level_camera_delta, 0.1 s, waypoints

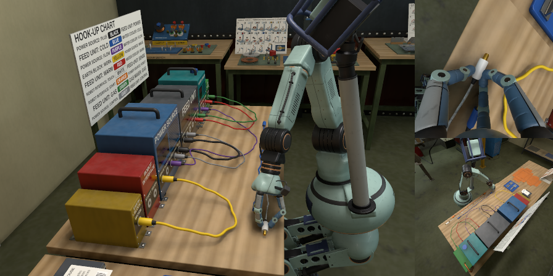R 129 700 795, -21 87 -45, -97 -14 19, 9, tips 0 -26 145, 4 1 146, -5 2 146. Base. Camera 719, -2 46 89, 100 5 0

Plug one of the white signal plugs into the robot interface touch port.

R500491500500501502515t500518492i474486479m526486479 B500500500
